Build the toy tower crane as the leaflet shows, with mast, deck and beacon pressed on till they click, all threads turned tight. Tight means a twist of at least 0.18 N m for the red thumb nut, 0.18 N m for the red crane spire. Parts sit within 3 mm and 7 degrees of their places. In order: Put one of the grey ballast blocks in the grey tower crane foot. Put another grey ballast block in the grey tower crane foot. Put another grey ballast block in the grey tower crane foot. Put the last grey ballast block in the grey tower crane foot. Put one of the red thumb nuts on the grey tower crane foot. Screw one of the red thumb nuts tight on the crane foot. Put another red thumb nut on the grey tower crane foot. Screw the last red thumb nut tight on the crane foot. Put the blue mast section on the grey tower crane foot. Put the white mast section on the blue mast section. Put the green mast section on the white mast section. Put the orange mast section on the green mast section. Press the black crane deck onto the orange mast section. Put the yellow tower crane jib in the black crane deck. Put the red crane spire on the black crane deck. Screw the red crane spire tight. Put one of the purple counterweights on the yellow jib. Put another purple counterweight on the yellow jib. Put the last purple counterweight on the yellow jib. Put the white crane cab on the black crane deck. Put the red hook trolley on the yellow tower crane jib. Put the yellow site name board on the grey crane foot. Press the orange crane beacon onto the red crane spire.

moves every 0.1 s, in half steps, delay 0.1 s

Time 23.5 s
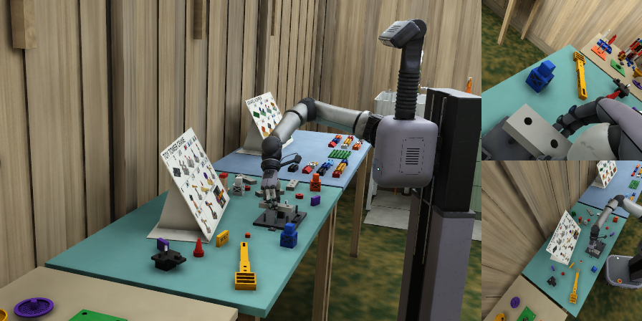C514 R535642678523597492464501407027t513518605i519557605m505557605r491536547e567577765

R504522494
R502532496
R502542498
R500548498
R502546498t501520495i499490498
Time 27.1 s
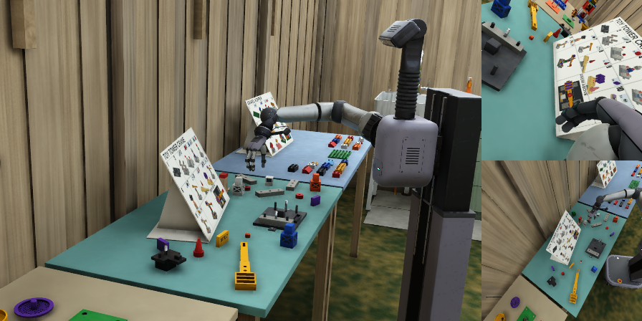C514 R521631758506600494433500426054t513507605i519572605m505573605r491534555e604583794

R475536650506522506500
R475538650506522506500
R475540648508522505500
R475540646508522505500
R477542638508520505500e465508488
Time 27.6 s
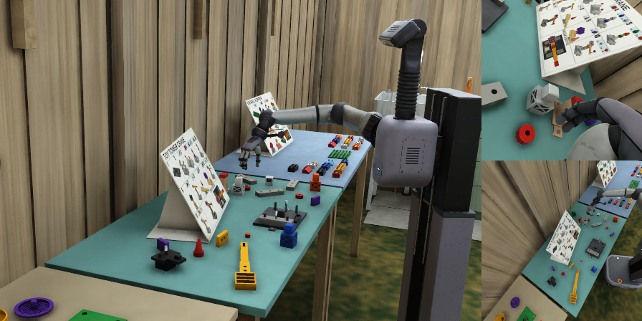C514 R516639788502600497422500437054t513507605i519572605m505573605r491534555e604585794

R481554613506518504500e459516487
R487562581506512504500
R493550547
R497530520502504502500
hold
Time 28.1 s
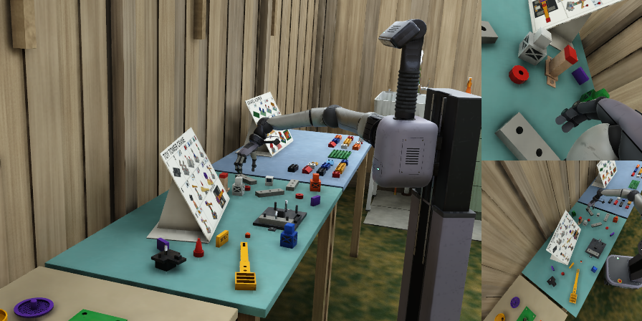C514 R513649804500600500418500443054t513507605i519572605m505573605r491534555e597587792

R500502500
hold
hold
R500518498t500503500i500495500m500496500
R500536498t500504500m500495500
R500544498i500495500m500495500
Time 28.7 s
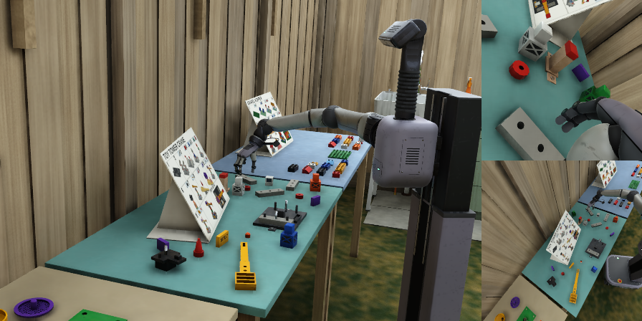C514 R513650804500600500417500444052t513507605i519572605m505572605r491534555e597588791

R500538498t500504500i500495500m500495500
R502524498t500504500i500495500m500495500
Rt500504500i500495500m500495500
Rt500504500i500496500m500495500
Rt500504500i500495500m500495500
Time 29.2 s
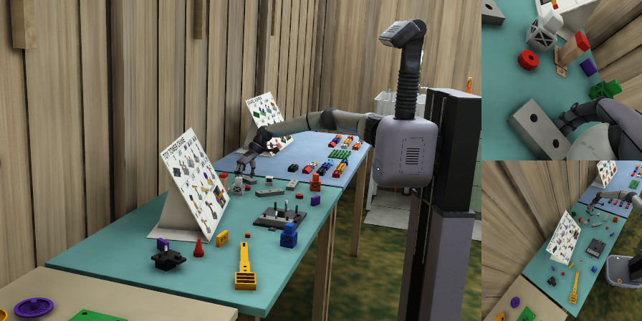C514 R513657804500600500417500444037t513513605i519563605m505563605r491534555e595590790

R500498498t500505500m500495500
Rt500505500i501496500m500495500
Rt499500500i500496500m500497500
Rt500504499i500499500m500498499
Rt500512497i499497499m500496498r500500499
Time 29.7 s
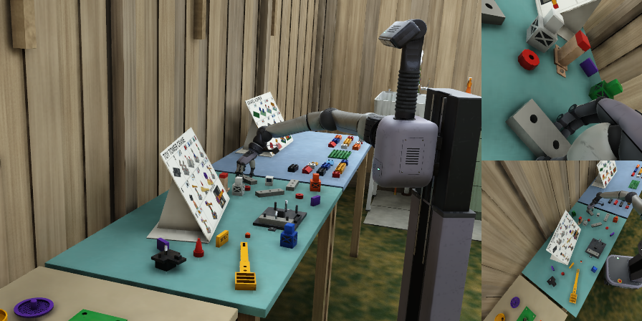C514 R513657804500600500417500444030t513516605i520558605m505558606r491534555e594590790

Rt501520495i499494498m500493497r500500497
Rt502520495i499492498m500491497
Ri499491498m500490497
Rr500500498
Rr500500498
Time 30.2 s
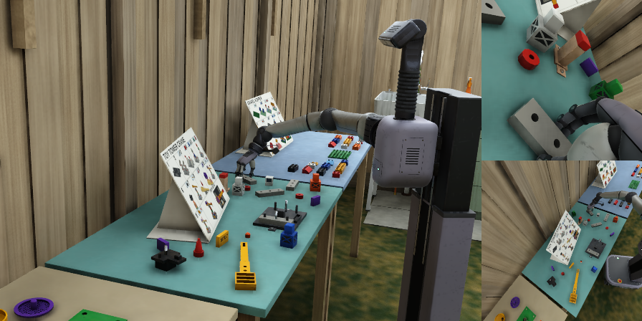C514 R513657804500600500417500444027t513519604i519558605m506558605r491534552e594590790

R502492498r500500498
R502470498
R502440498t501519495r500501498
R502412498
R502394498
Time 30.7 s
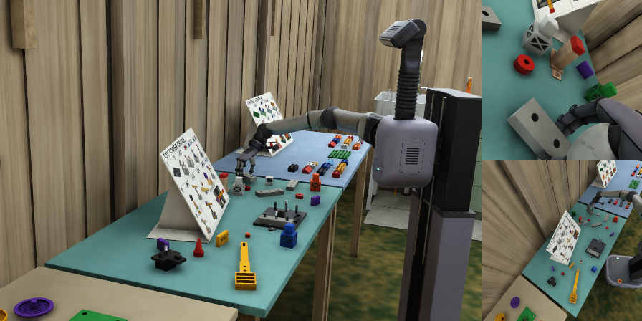C514 R513650804500600500417500444027t513519604i519558605m506558605r491535549e596588791

R502386498r500501498
R502388498
R502418500
R502452498
hold
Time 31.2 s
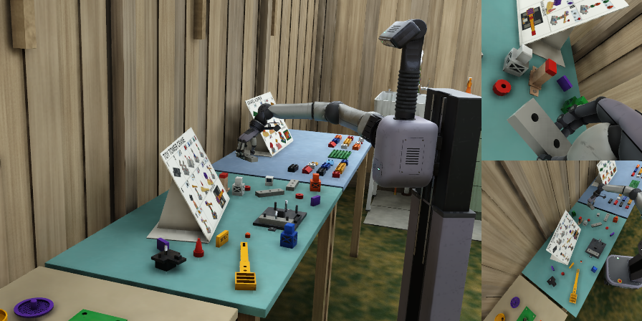C514 R513632804500600500417500444027t513519604i519558605m506558605r491536547e599583792

hold
R500496498
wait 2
B500501499
B500507491
B499518477
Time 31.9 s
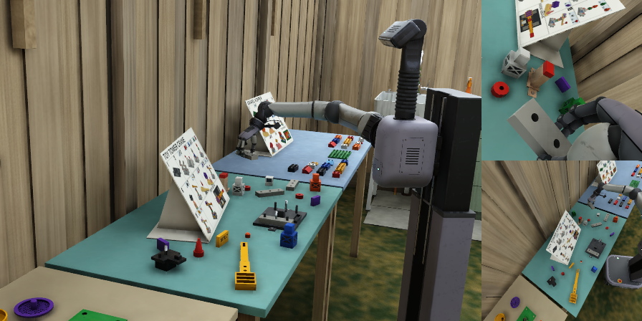C514 R513631804500600500417500444027t513519604i519558605m506558605r491536547e599583792

B498531461
B497542447
B497549437
B498553432
B498553431
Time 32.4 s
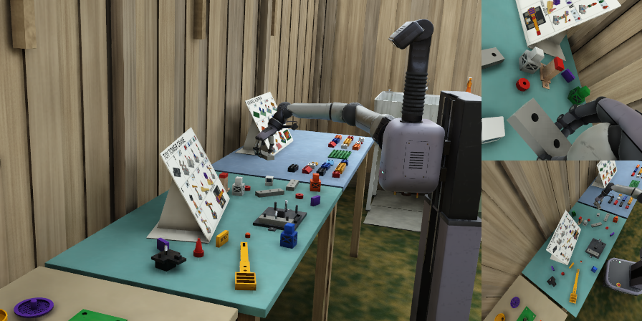C514 R538631806500600500408500460027t513519604i519558605m506558605r491536547e624583777

B498550435
B498544443
B499534455
B499522470
B499510487
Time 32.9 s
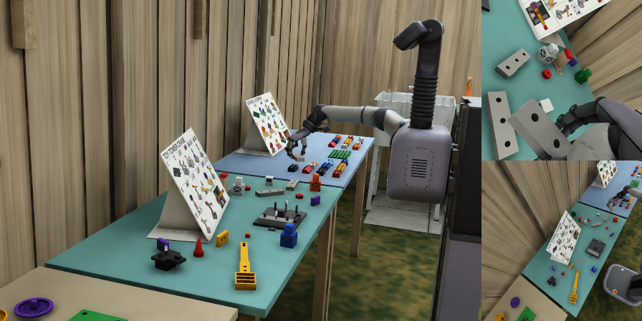C514 R567631803500600500402500480027t513519604i519558605m506558605r491536547e642583759

hold
hold
hold
hold
hold
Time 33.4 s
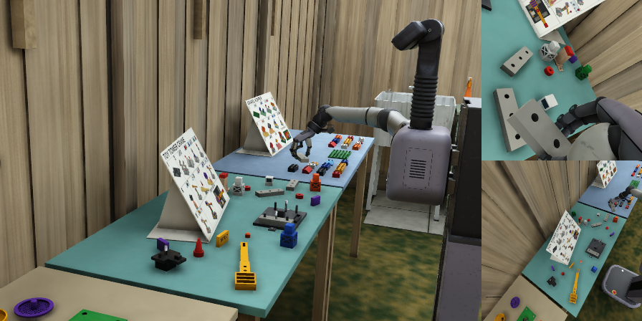C514 R568632803500600500402500481027t513519604i519558605m506558605r491536547e643583758

hold
hold
R491498451500486500500
R480498403500472500500
R471498362500460500500
